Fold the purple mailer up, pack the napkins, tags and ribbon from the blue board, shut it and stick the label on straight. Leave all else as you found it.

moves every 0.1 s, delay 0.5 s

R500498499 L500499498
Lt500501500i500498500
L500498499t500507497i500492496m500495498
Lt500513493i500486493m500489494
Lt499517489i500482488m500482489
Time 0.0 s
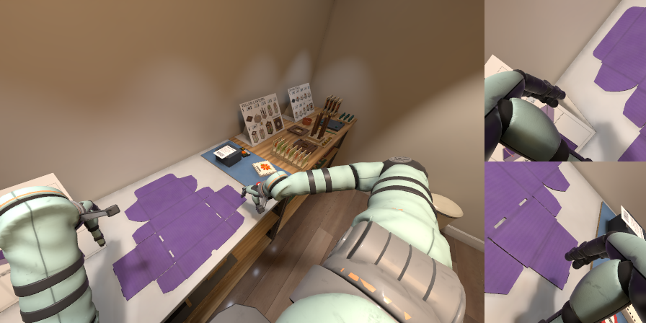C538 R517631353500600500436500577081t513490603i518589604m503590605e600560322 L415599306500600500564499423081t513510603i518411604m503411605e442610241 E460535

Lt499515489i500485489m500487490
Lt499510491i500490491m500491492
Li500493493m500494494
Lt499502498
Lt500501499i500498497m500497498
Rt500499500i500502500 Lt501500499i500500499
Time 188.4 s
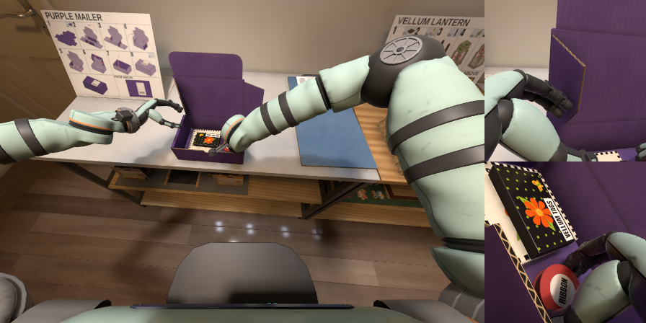C559 R490619340500600500471500596046t513511604i517570605m503570605e558532309 L450588344579561509503510401050t512492605i518430605m503429605e375532264 E500549

hold
hold
hold
R501499500
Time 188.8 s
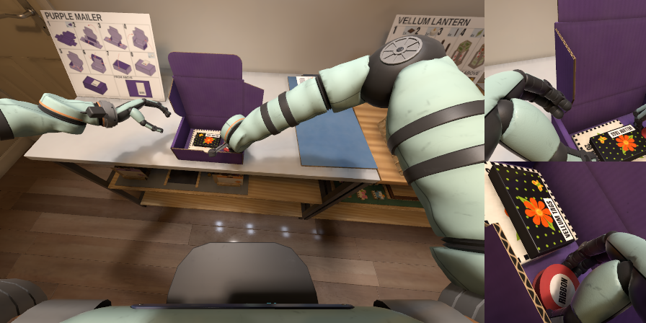C559 R490619340500600500471500596046t513511604i517570605m503570605e558532309 L441587340571570492483506402050t512492605i517429605m503429605e378522264 E500549

hold
hold
hold
hold
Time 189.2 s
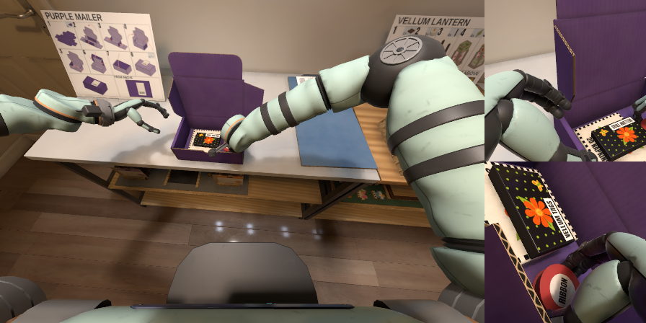C559 R490619340500600500471500596046t513511604i517570605m503570605e558532309 L441587340570571491482505402050t512492605i517429605m503429605e378522264 E500549

R501498499
hold
hold
hold
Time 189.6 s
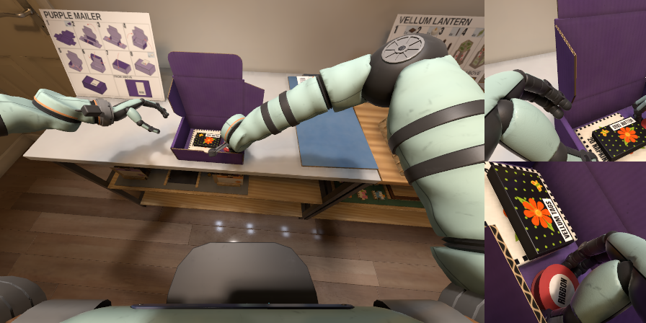C559 R490619339500600500471500596046t513511604i517570605m503570605e558532308 L441587339570571491482505402050t512492605i517429605m503429605e378521263 E500549

Rt500513499i500492500m500496500
Rt500502500i500499500m500499500
Rt500499500i500501500m500501500
Rt500499500i500501500m500501500
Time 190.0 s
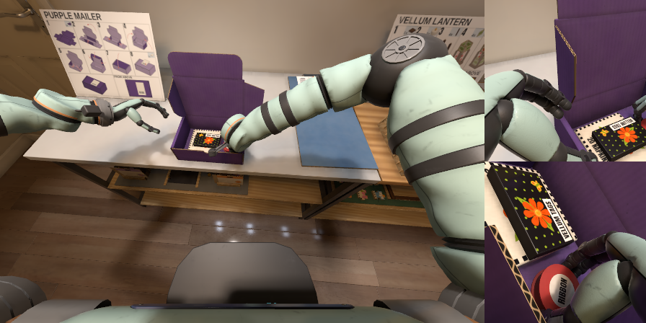C559 R490619339500600500471500596046t513511604i517570605m503570605e558532308 L441587339570571491482505402050t512492605i517429605m503429605e378521263 E500549

Rt500498500i500502500m500502500
Rt500498500i500503500m500503500
Rt500491500i500507500m500507500
Rt500487500i500512500m501512500
Ri501509500
Rm501505500
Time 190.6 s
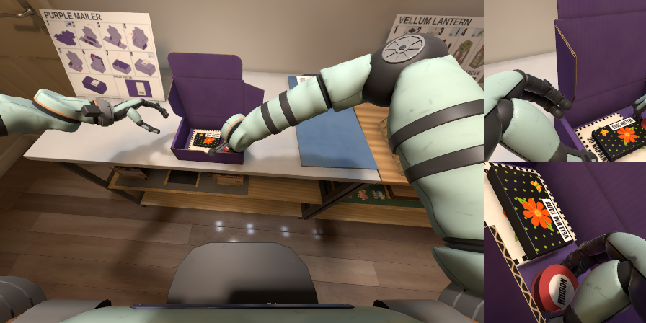C559 R490618339500600500471500596050t513509604i517571605m503571605e558532308 L441587339570571491482505402050t512492605i517429605m503429605e378521263 E500549

hold
hold
hold
hold
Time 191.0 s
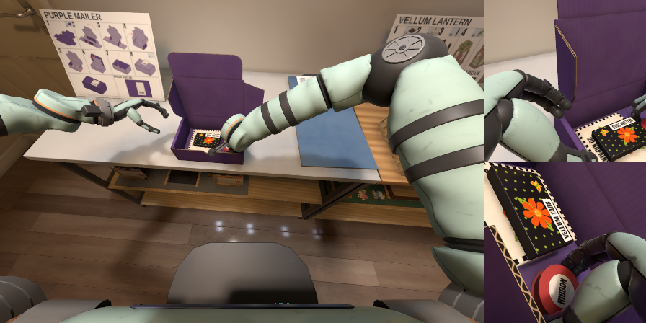C559 R490618339500600500471500596069t513499605i517581605m503580606e558532308 L441587339570571491482505402050t512492605i517429605m503429605e378521263 E500549

R501493498 L503499496501502503500
R501480498 L507501488505507511500
R503467497 L512502483509512518500
R506457496 L518502485511514519500
R511455497499501504500 L523503491511516517500
R519461498497502511500e536479491 L528503497512517515500
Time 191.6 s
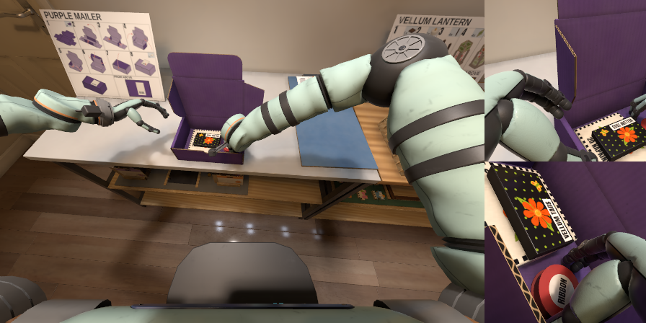C559 R490617339500600500471500596076t513495604i518583605m504583606e559531308 L441588339569572491481505402050t512492605i517429605m503429605e378521263 E500549

R526470499495503517500 L532505502512518514500
R530481500494503521500 L534507504512518514500
R533489500494503522500 L534513507511517514500
R535493500494504523500 L533522513507516514500
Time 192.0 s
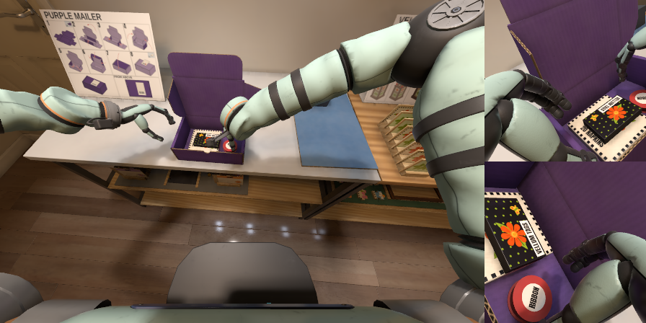C559 R493601338497600500472499596076t513495604i518583605m504583606e565519305 L448590333545589492459513410050t512492605i517429605m503429605e383514267 E500549

R536495501494504524500 L529528516504513513500
R537497503494504524500 L523529513503509511500
R535498506495504524500 L516527509502506510500
R531499510496504524500 L508523505500502509500
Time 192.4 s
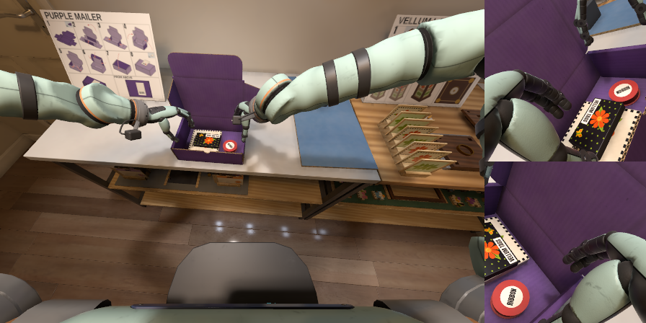C559 R502592338472596494475499597076t513495604i518583605m504583606e582518301 L459594335526596498436516425050t512492605i517429605m503429605e390510276 E500549

R525501515496504524500 L503516502500500506500
R518502520497505524500 L500508500500500503500
R505502524497504522500
R486502525498503516500 Lt501497500
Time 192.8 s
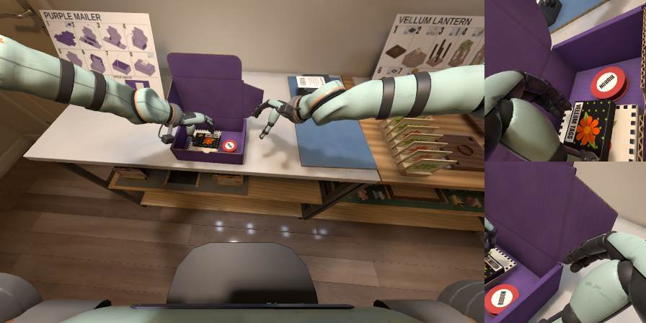C559 R516590339440579489482500598076t513495604i518583605m504583606e606527291 L470607341508600501421506439050t512492605i517429605m503429605e408511292 E500549

R476502520499503510500
R484500511499502505500 Li501500501
R495499503 Lt501496500m500498501
hold
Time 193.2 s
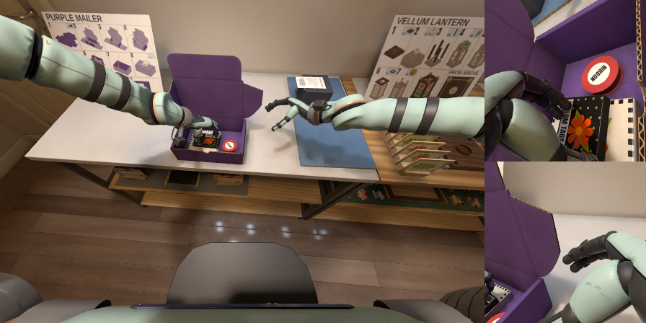C559 R525589349413549490489500599076t513495604i518583605m504583606e615540286 L471611344500600501420501440051t512494605i517429605m503430605e417512299 E500549

Lt501495500
hold
Lt501495500i501501500
R498499501
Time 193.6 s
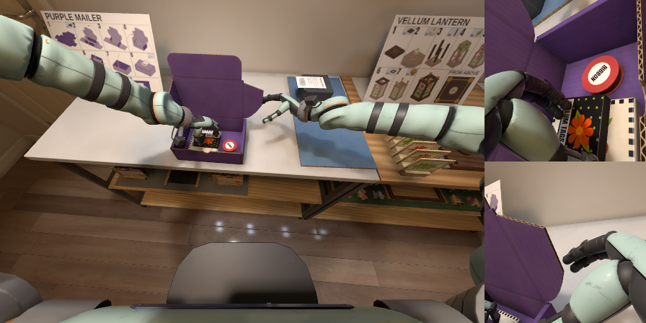C559 R519589354409540492491500600076t513495604i518583605m504583606e612547289 L472611344500600501420501440051t513494604i518430605m504430605e417512298 E500549

Lt501494500
hold
Lm499498501
Lt500493500
R499499499 Li500502500
